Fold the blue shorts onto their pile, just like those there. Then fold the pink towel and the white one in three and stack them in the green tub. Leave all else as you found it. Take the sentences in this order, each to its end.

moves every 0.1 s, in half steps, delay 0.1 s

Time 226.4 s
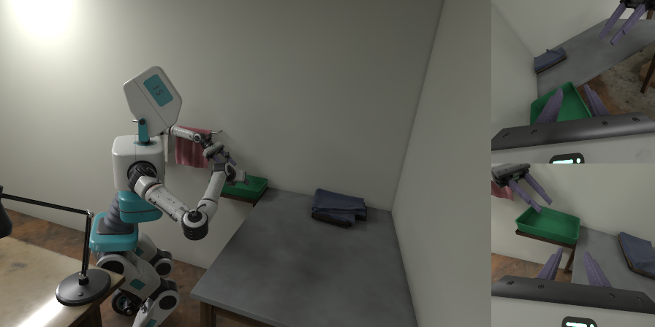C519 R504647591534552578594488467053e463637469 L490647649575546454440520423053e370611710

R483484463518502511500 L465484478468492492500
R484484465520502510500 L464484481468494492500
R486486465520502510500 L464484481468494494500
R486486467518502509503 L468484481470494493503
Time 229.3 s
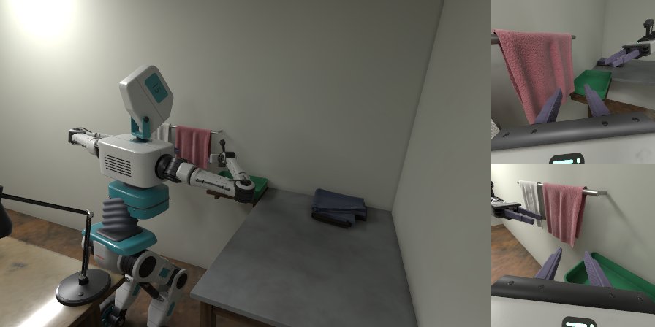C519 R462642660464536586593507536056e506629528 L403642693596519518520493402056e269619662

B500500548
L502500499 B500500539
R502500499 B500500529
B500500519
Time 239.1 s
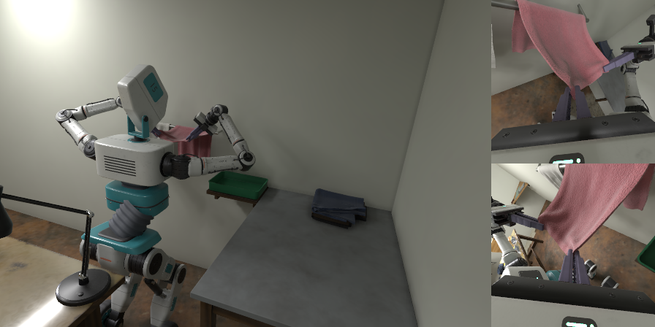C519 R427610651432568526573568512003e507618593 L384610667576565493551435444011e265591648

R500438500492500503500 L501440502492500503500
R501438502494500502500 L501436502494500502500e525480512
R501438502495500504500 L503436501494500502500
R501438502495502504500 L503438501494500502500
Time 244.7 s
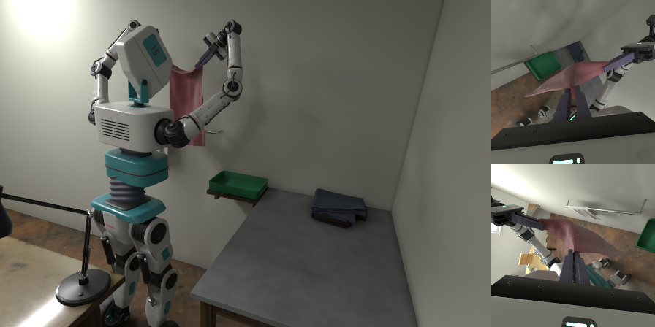C519 R442514641434568532570571492003e487534585 L402514664569567473543431442011e308528667

R501500497 L502498499 B500500431
B500500426
B500500423
B500500421
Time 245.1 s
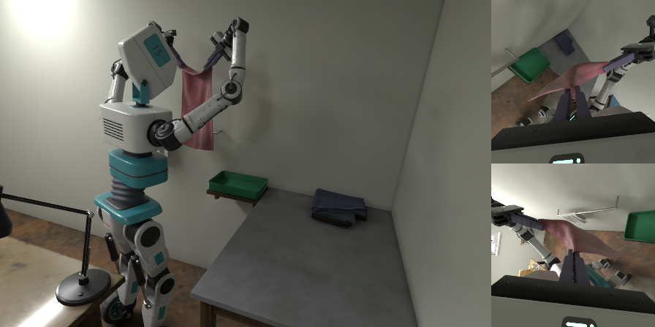C519 R455514624443568546566571477003e488534561 L422514656562567459530431434012e330528678

L499500498 B500500419
B500500418
B500500419
B500500421
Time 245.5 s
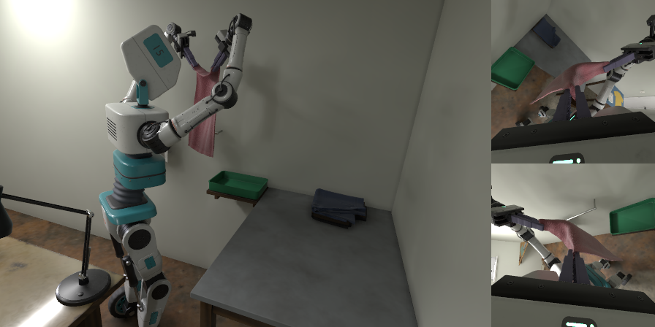C519 R466514603456568558559571461003e482534534 L441514641550567445513431428012e357528686

B500500423
B500500426
B500500430
B500500435
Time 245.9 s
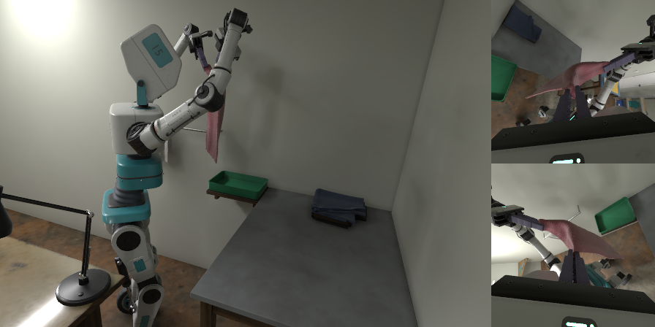C519 R470514581471568567548571449003e470534510 L455514624536567435496431428012e385528687

B500500440
B500500447
B500500454
L499500503 B500500462
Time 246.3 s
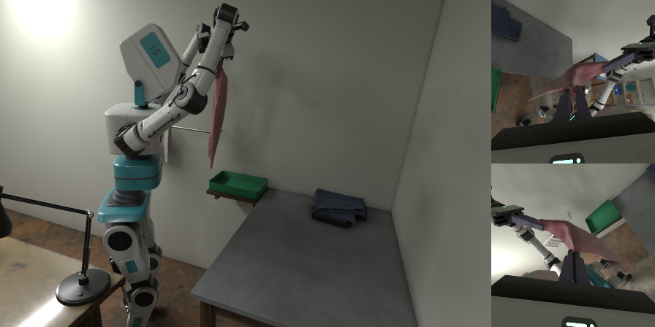C519 R471514564483568571538571441003e457534493 L463514609524567429483431429012e406528683

B500500470
B500500478
R501500502 B500500487
R501500504 L501500502 B501500494
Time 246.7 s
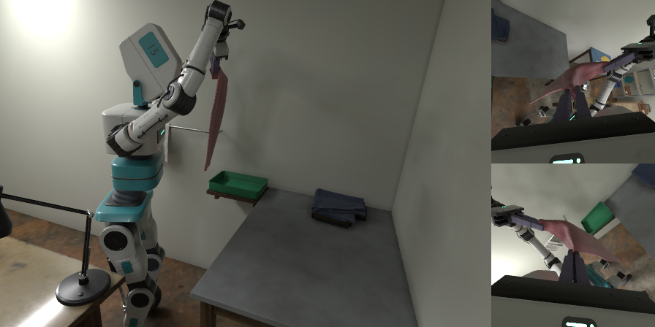C519 R470514556489568572533571438003e449534486 L466514602518567428477431431012e416528679

B508500493
R501500502 B519500483
B532499471
R509502495 B544498461
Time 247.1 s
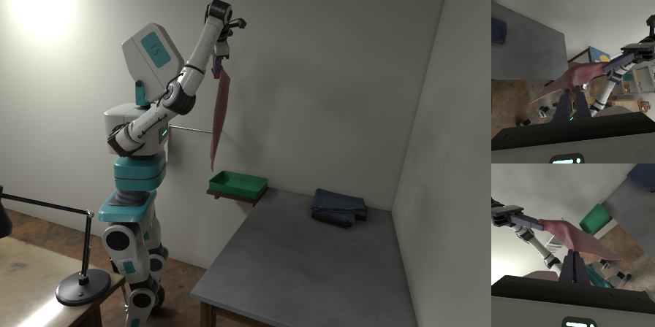C519 R473514554492569572531571436003e450534484 L472514599516566427474431432012e423528679

B553498453
B559498447
B562497444
R499500498 B563496444
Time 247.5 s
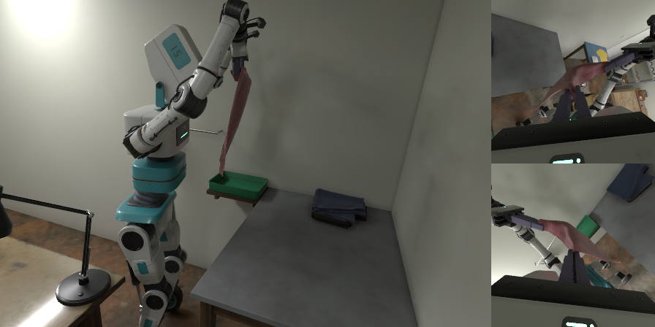C519 R494514539503568573521571433003e459534475 L499514584504567426465431437012e460528671

B561497446
B556497450
B548498456
B538498465
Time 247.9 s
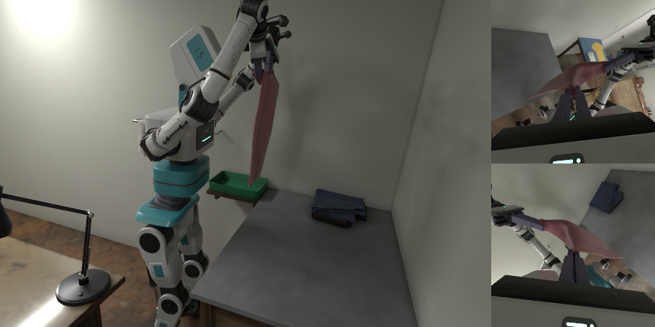C519 R514514519514568572510571430003e469534462 L526515564492567426455431443012e502528655

B527499476
B514500487
R498498505
R496498506
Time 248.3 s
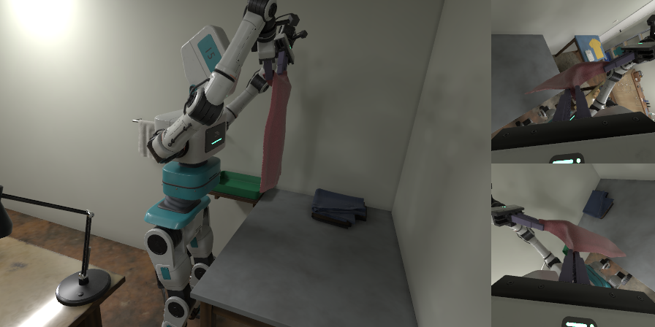C519 R520514511519568571506571430003e472534455 L536515554487567427452431446012e521528645

hold
R501500497500500500500
hold
hold
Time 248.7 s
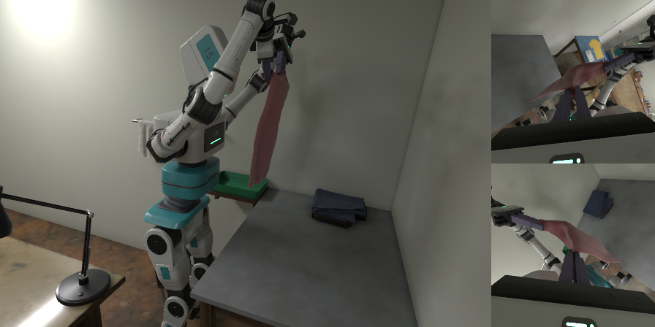C519 R520514511519568571506571430003e472534455 L534514555488567426452431446012e520528645

hold
hold
hold
hold
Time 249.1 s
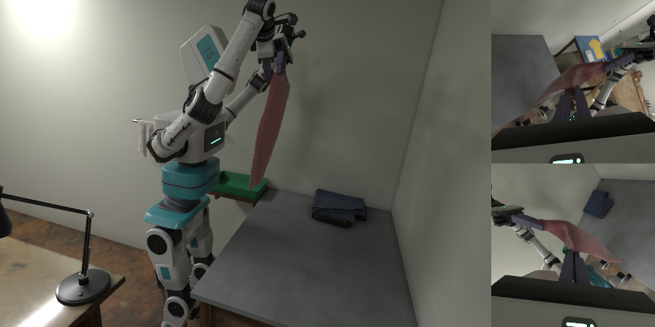C519 R520514512518568571506571430003e472534455 L534514555487567426452431446012e520528645

hold
hold
hold
hold
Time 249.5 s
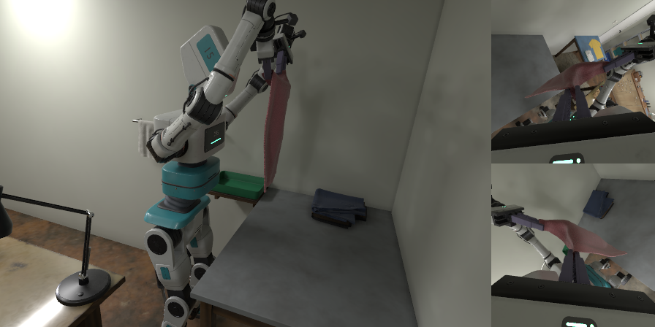C519 R520514512518568571506571430003e472534455 L534514555487567426452431446012e520528645

hold
hold
hold
hold
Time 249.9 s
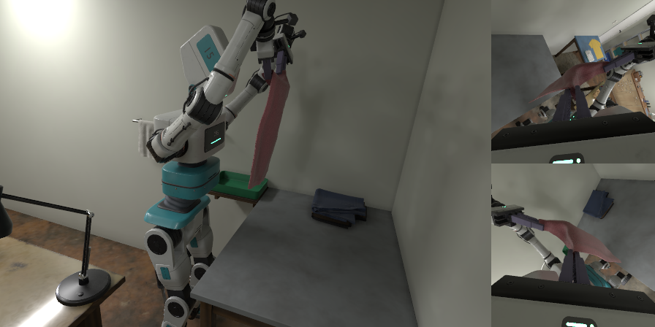C519 R520514511518568571506571430003e472534455 L534514555487567426452431446012e520528645

hold
hold
hold
hold
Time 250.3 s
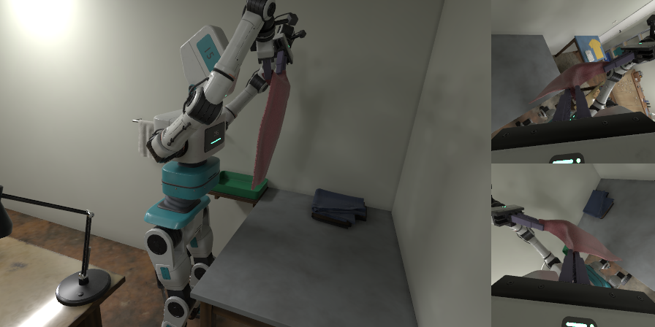C519 R520514511518568571506571430003e472534455 L535514555487567426452431446012e520528645

hold
hold
hold
hold
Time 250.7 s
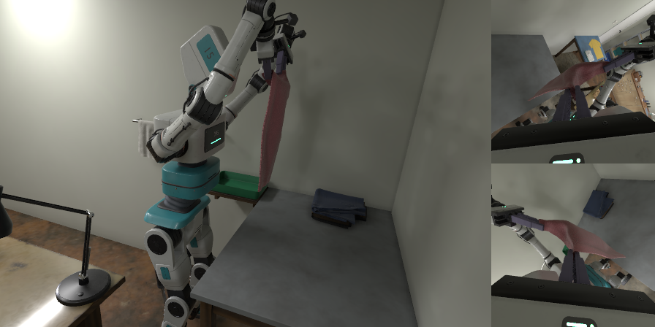C519 R520514511518568571506571430003e472534455 L535514555487567426452431446012e520528645

hold
hold
hold
hold
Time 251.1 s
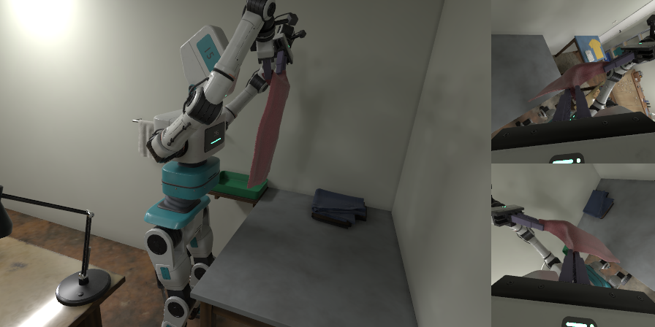C519 R520514511518568571506571430003e472534455 L535514555487567426452431446012e520528645

hold
hold
hold
hold
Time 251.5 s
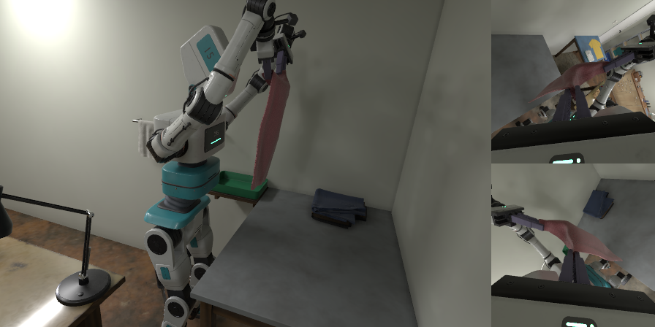C519 R520514511518568571506571430003e472534455 L535514555487567426452431446012e520528645

hold
hold
hold
hold
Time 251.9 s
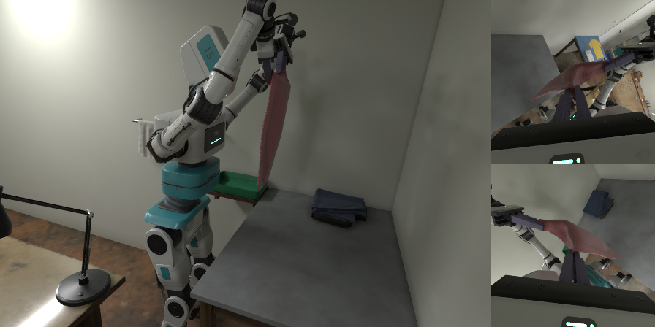C519 R520514511518568571506571430003e472534455 L535514555487567426452431446012e520528645

R509520495501500502500 L509520495501500502500
R518540490501502504500 L520540491501502504500
R523550486 L525550487501502504500
R521550487501500504500 L523550488501502504500
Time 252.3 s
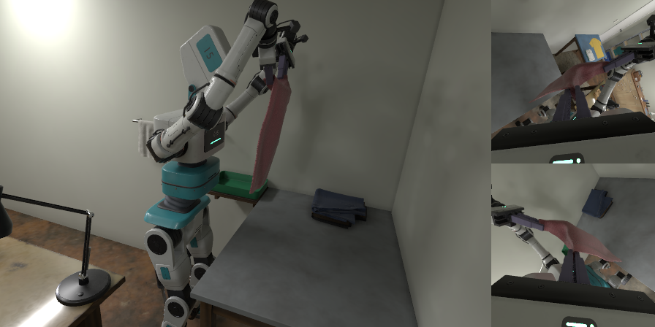C519 R522520510518568571505571430003e473537453 L537520553486567427452431446012e522530646

R519548487501500504500 L521546488
R519546487501502504500 L522546490501500504500
R521548487501502504500 L524546490501500504500
R521548487501502504500 L524548490501502504500
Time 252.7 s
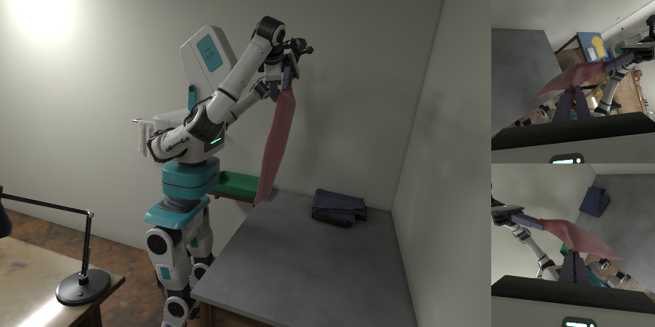C519 R526530507517568572502572431003e474545448 L542530551483567428454430446012e526536647

R519548487501502504500 L523548488501502504500
R519548487501502504500 L522548490
R512550492501500504500 L514548493501500504500
R507552496501500504500 L508552497501500504500
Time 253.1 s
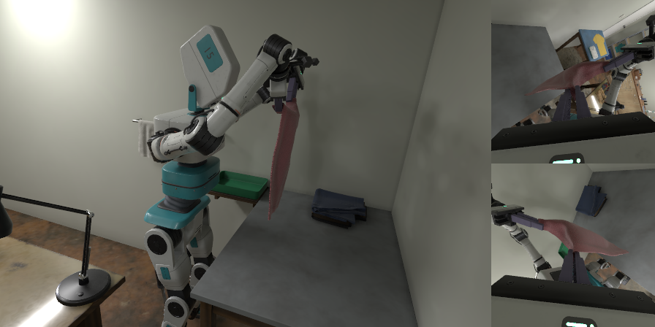C519 R531541505516568572500573432003e474552444 L547541549481567428455429446012e530542648

R504552499502500506500 L504554499503500503500
R504554499502500506500 L504554499503500503500
R504554499501500504500 L504554499502500506500e501520516
R504554499501500504500 L504552499502500506500
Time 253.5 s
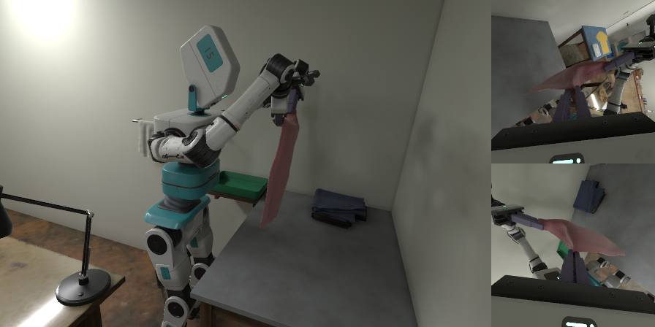C519 R532553504513567573497574433003e473560440 L548553548479568429457429445012e532548650

R504552499502500506500 L504552499501500504500
R505550496 L504550499501500504500
R503530497 L502532499
R500510500501500502500
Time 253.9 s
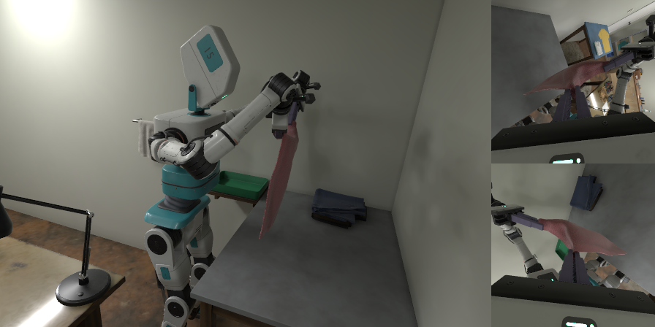C519 R533564504511567574495574433003e471567437 L549564548476567430460428444012e533553653

hold
hold
hold
hold
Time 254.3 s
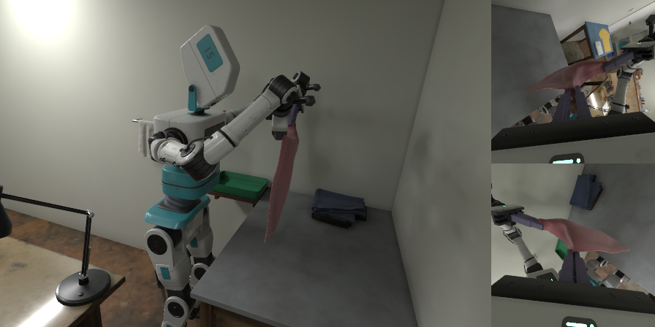C519 R532564504511567574495575434003e471568437 L549564548476567430460428444012e533553654

hold
hold
hold
hold
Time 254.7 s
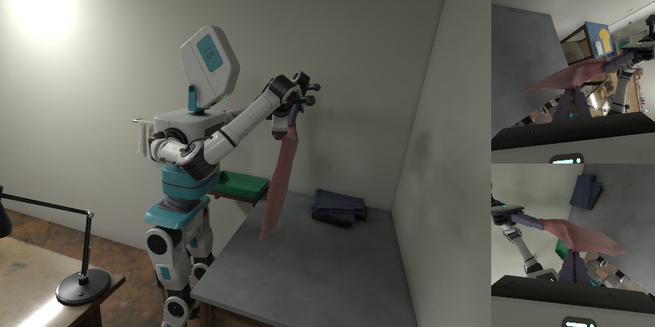C519 R532564504511567574495575434003e471568437 L549564548476567430460428444012e533553654

hold
hold
hold
hold
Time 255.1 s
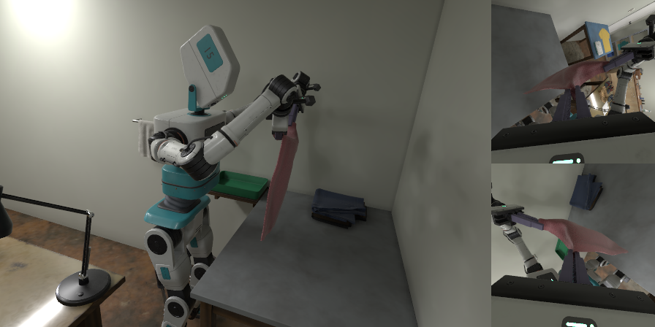C519 R532564504511567574495575434003e471568437 L549564548476567430460428444012e533553654

hold
hold
hold
hold
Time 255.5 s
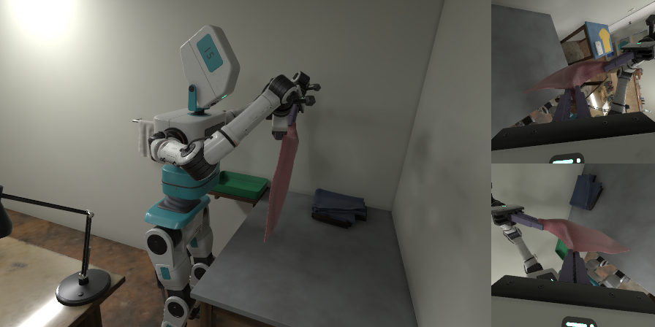C519 R532564504511567574495575434003e471568437 L549564548476567430460428444012e533553654

hold
hold
hold
hold
